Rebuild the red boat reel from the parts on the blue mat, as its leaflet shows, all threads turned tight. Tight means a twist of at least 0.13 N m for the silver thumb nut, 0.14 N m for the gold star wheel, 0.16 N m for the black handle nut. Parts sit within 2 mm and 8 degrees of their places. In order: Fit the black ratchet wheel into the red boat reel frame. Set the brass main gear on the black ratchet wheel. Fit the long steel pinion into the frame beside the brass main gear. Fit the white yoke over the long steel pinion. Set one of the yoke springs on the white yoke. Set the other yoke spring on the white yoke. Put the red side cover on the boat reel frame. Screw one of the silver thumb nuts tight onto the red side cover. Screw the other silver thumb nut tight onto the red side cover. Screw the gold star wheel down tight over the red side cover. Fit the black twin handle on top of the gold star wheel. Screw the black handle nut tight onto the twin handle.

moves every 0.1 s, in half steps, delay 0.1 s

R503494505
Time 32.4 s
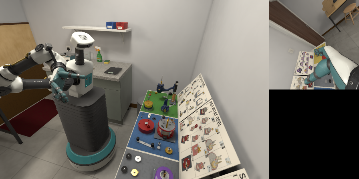C530 R442566361594514468465529411096t515488623i521606624m504606625r487607622l472604602e336579383

R501492506
R500482504e502496495
R498470505e498482496
R498460505499500498500e495460503
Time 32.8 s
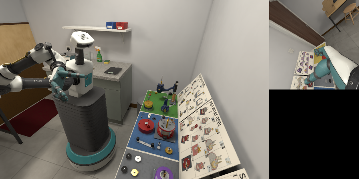C530 R441565361594514468465529411096t515488623i521606624m504606625r487607622l472604602e335578384

R501454506e488440512
R501446506e486424522
R501442506e486422522
R503446505e492430515
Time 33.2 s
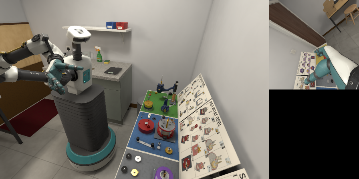C530 R441555362594513468465529411096t515488623i521606624m504606625r487607622l472604602e332565388

R502452504e495442504
R504454503e496446502
R504450503e496442506
R504452503e495444504
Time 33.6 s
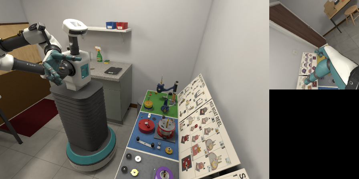C530 R441546362594513468466529411096t515488623i521606624m504606625r487607622l472604602e330549392

R502452504e497446504
R504456503e498450501
R504454503e499448503
R504456505e498452501
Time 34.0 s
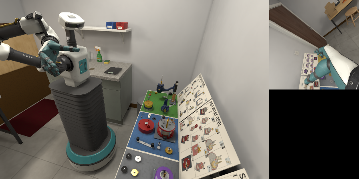C530 R441537362594513468466529411096t515488623i521606624m504606625r487607622l472604602e329535395

R504456503e499454498
R504456503e499454498
R504454503e500452500
R504456503e499454498
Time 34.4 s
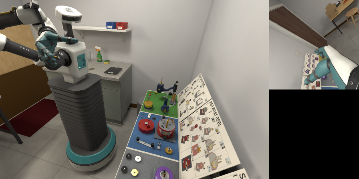C530 R441528362594513468466529411096t515488623i521606624m504606625r487607622l472604602e329523397

R504458503e500456496
R505456502e501456497
R505456502e501456497
R505458502e500460496
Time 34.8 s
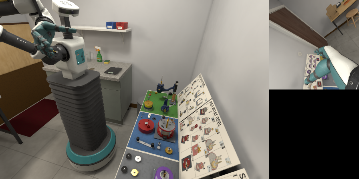C530 R441518362594513468465529411096t515488623i521606624m504606625r487607622l472604602e329509399

R504460505e499462494
R504458503e499462494
R504458503e501462493
R505462502501500502500e501466488
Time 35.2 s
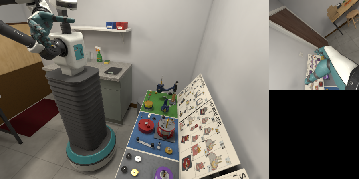C530 R441511362594513468465529411096t515488623i521606624m504606625r487607622l472604602e329502400

R506472504e502476481
R505484502e500490482
hold
hold
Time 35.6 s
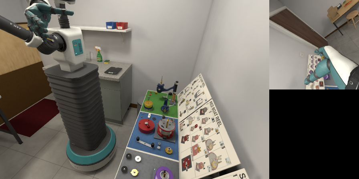C530 R441507362594514468465529411096t515488623i521606624m504606625r487607622l472604602e329494398

hold
hold
hold
hold
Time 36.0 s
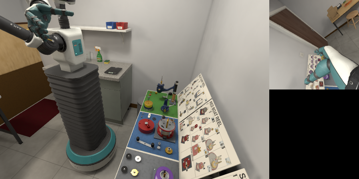C530 R441507362594514468465529411096t515488623i521606624m504606625r487607622l472604602e329495399

B504502503
B511505509
B520509516
B529513523
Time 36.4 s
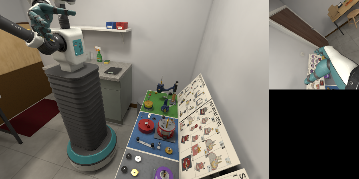C530 R445507363594514470467530410096t515488623i521606624m504606625r487607622l472604602e333494398

B536517529
B542520534
B546523537
B547523538
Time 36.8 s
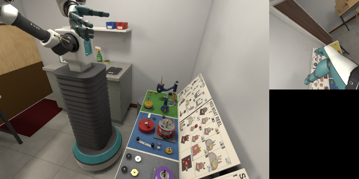C530 R477507371597514478475529408096t515488623i521606624m504606625r487607622l472604602e358493397

B548523539
B546522538
B543521535
B537518530
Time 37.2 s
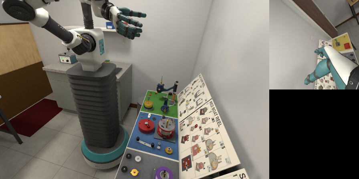C530 R512507386598514489486529406096t515488623i521606624m504606625r487607622l472604602e390494397

B530515525
B522510518
R488494502 B514506511
hold
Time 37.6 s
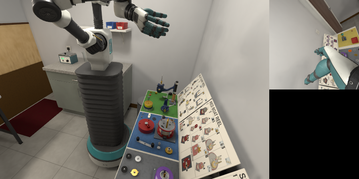C530 R533507397599515496492529405096t515488623i521606624m504606625r487607622l472604602e413495399

hold
hold
R501496506498500500500
hold
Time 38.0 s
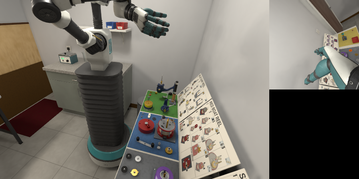C530 R532507396599514496492530405096t515488623i521606624m504606625r487607622l472604602e415496399

hold
hold
hold
hold
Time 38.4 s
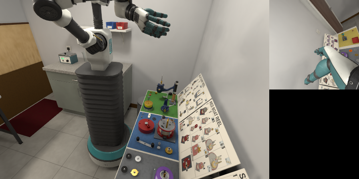C530 R533507397599514496492529405096t515488623i521606624m504606625r487607622l472604602e415494400

hold
hold
R503498508
R507504509502498502500
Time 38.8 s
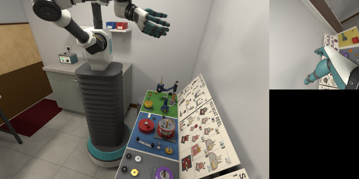C530 R533507397599514496492529405096t515488623i521606624m504606625r487607622l472604602e415494400

R512510514506494501500
R515518520511490502500
R518524525512488502500
R523532533517486503500
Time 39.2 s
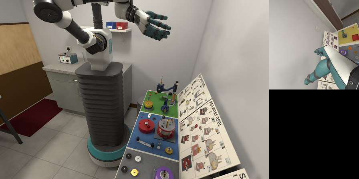C530 R535510399599515502496534406096t515488623i521606624m504606625r487607622l472604602e416496399

R527538542521482503500
R528542550527478504500
R529544558531476503500
R528546564535474503500
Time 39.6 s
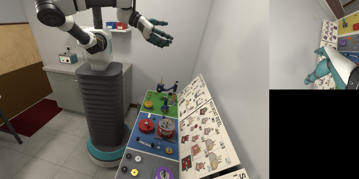C530 R539519408597516517508549413096t515488623i521606624m504606625r487607622l472604602e419499395

R528546573539472502500
R527542579545470501500
R523536581549470500500
R519530584552470498500
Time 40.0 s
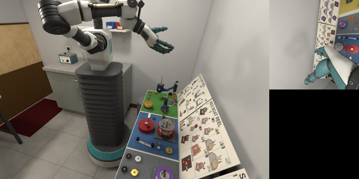C530 R544528423591508540522572434096t515488623i521606624m504606625r487607622l472604602e425506389

R515520583556470497500
R513510581562472496500
R512502573568476495500
R512492563572478493500
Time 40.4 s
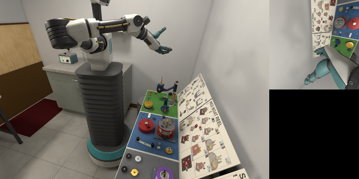C530 R547531441581482556535592480096t515488623i521606624m504606625r487607622l472604602e433524382

R512484549576482492500
R513478530578488494500
R516476510580494495500e521606495
R518480489585500497500e519610503
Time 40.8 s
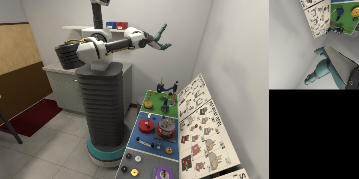C530 R548527447575453547538588528096t515488623i521606624m504606625r487607622l472604602e438539379

R521488468587508498500
R526502445587514502500
R529522429586518505500
R529548412587524511500
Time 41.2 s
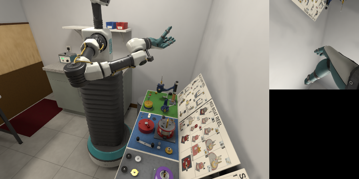C530 R552525436576436506542556571096t515488623i521606624m504606625r487607622l472604602e440560380

R527574403588528516500
R522604399587532523500e484612549
R515634404583536527500e479610558
R505656414580536534500
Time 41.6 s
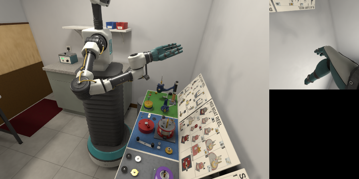C530 R557544413579458455554513583096t515488623i521606624m504606625r487607622l472604602e438584388

R493686430581536540500
R480702449580536544500
R475690470576532547500
R481652485570524544500
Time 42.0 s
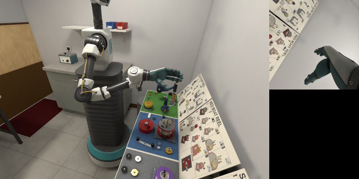C530 R554585398567515427574488566096t515488623i521606624m504606625r487607622l472604602e432603402

R492608499563514537500
R497582509558510531500
R497574519554508532500
R495570531552504532500
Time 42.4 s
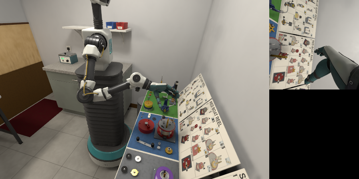C530 R552610398550560438584482551096t515488623i521606624m504606625r487607622l472604602e433609408

R490562542550502533500
R487554549546500533500
R484548553543496532500
R483542557541494530500
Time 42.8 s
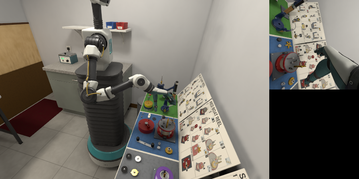C530 R549624407532587463589486544096t515488623i521606624m504606625r487607622l472604602e437610409

R479534560539494530500
R477524560537492529500
R477516558532490525500
R477512556528488524500
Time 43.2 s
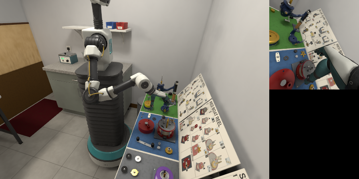C530 R544632420514598489588492546096t515488623i521606624m504606625r487607622l472604602e441610410

R476508554526488524500
R476502550526490522500
R477500546523490519500
R478498542519490517500
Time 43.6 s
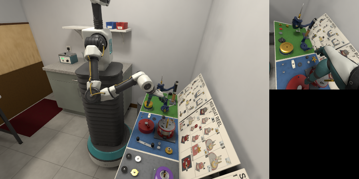C530 R538634431498600508585497552096t515488623i521606624m504606625r487607622l472604602e443610410

R482496537517490516500
R483494533514490514500
R484492527512492510500
R485492523509492509500
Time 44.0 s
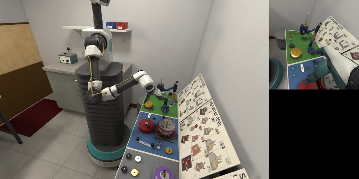C530 R534633439487597519582500558096t515488623i521606624m504606625r487607622l472604602e445611411

R489494518507494507500
R494494513507496505500
R497496509
hold
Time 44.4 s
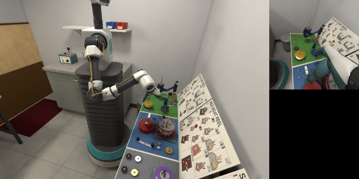C530 R532632442482596523579500561096t515488623i521606624m504606625r487607622l472604602e446610411

R498498502
hold
hold
hold
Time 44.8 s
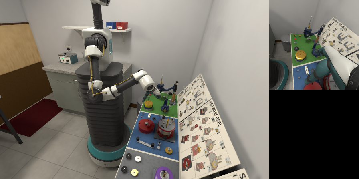C530 R531632442482596524579500561096t515488623i521606624m504606625r487607622l472604602e446610410

hold
hold
R501496504
R501494506
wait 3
Rm500499500
Ri498500500m500485500r500492501l500499501
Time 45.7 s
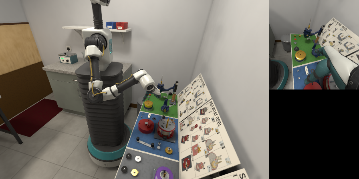C530 R532632442482596523579500561096t515488623i521606624m504606625r487607622l472604602e446611411

Ri496500500m500453485r500462496l502480507
Ri495500500m501445465r502437471l505448499
Rm502457453r502446450l507437471
Ri498500500m502481464r502472451l505457452
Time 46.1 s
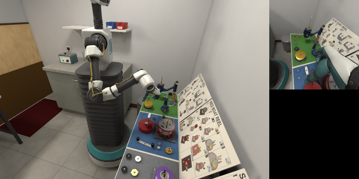C530 R532632442482596524580500561077t515488623i517605624m505554602r488554607l475567608e446610411

Rr501495472l502486460
Rm501499494l500500484
Rm500500498r500501497l501500498
R500498502t500511501i500489501r500500498l501500497
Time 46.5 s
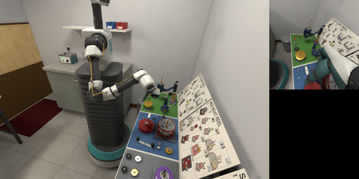C530 R532632442482596523580500561072t515488623i516605624m506544575r490540568l478538563e446610411

R504500501
R508504499t500513501i500487500
R510510498t500510496i499487489
R510518498t500512490i500486484
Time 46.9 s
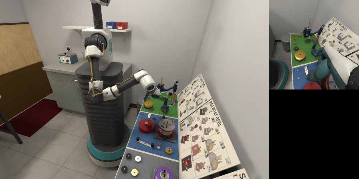C530 R533633442482596524579500561052t515500624i516591625m506544575r490540566l479539560e447611412

R512522500t501513483i501489484
R512526500t501509486i501496492
R514530498t500505492i501496497
R514534498t500504497
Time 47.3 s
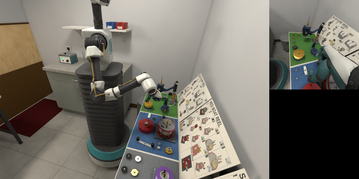C530 R535638441482595524579500561030t517515608i516578608m506544575r490540566l479539560e449613415

R514536498t499501500
R514542498t500507498i501493498m500500498r500500498l500501498
R516544497t500502499i500499500m500500499r500500501l500501500
R518546497t501507498i501495499m500500498r500500499l500500499
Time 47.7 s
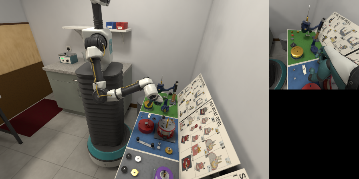C530 R538648440482595524579500561022t516521606i517571606m506544573r490540565l479539558e452617422

R518548497t500499500i499503501m500500501r500500501l500500501
R514546496
R512544496t500497501
R512540498
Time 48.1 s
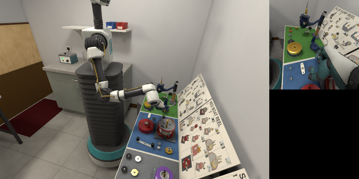C530 R541657439482595524579500561023t516521606i516574607m506544574r490540566l478539559e454618425

R510538500
R508536499
R506532499
R506526499
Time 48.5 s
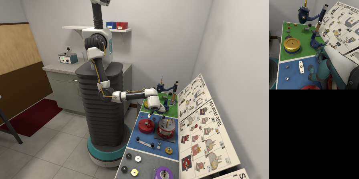C530 R543665438482595524579500561024t516520607i516574607m506544574r490540566l478539559e457619429

R504522501
R502520502
R500518502
R498510500
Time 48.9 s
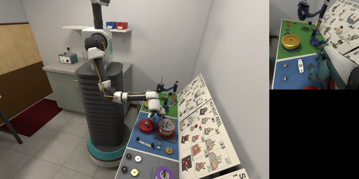C530 R544671438482595524579500561024t516520607i516574607m506544574r490540566l478539559e459619431

R498502502
hold
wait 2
R498510500
R496522499498498500500
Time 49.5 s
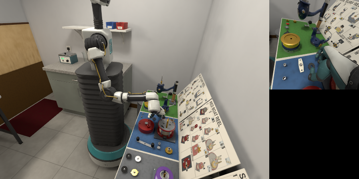C530 R544672438482596523579500561024t516520607i516574607m506544574r490540566l478539559e459619431

R496528499
R496526501
R498524502
R498520502500500498500
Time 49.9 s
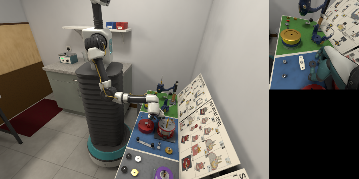C530 R544677438482596523579501561024t516520607i516574607m506544574r490540566l478539559e460620432

R498516502
R498512502
hold
R498504502
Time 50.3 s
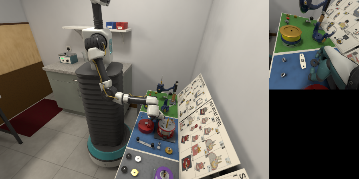C530 R544681438482596523579500561024t517520606i516574607m506544574r490540566l478539559e461620433

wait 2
R498500502t500504500i501496500
R498498502
R500496502i500496500
R500496502i500496500
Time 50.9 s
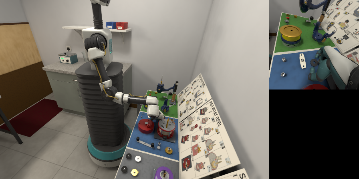C530 R544681438482596522579500561022t517521606i517571607m506544574r490540566l478539559e461620433

Rt500503500i500496500
Rt500503500i500496500
Rt500503500i500496500
Rt500500501i501496500
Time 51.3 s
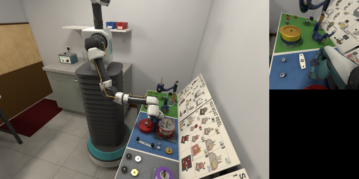C530 R544681438482596523579500561015t517525606i517567607m506544574r490540566l478539559e461620433

Rt500500499i500499500
Rt500502499i500497499m500500497r500501498l501500498
Rt500504498i500497498r500500497
R498496502t501505499i501495498m500500497l501500497
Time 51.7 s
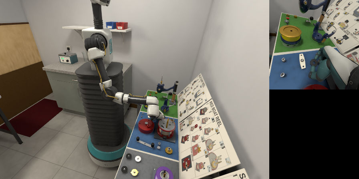C530 R544681438482596523579500561014t517525606i517566608m506544573r490540565l479539558e461620433

R498484502m500500497r500500497
R498468502500502500500t500504499m500500497r500500497l501500498
R500450500500514500500m500500497l500500498
R500438498500526500500m500500497r500500497l500500498
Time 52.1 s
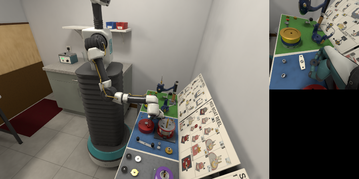C530 R544677438483596523580500560014t518526607i518566608m506544569r490540561l479539556e460620433

R499432494500536500500
R500430488500540500500m500500497r500501497l500501498
R501432484502540500500
R505434479502542500500m500500497r500501498l500501498
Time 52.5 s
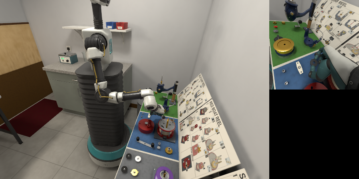C530 R544664436489596526592500538014t517526607i518566608m506544566r490540558l479540553e451620429

R508440474500542500500
R509442470500540500500
R511444466500540500500m500501499r500501499l500501499
R512446462500542500500
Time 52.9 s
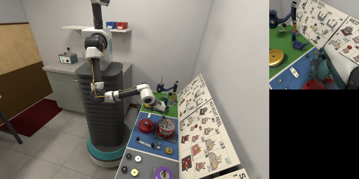C530 R546652430497596529599500510014t517526607i518566608m506544563r490541557l478541552e446619424

R514448459500542500500
R513452457500540500500r499501499
R515456453500540500500
R516460451500540500500
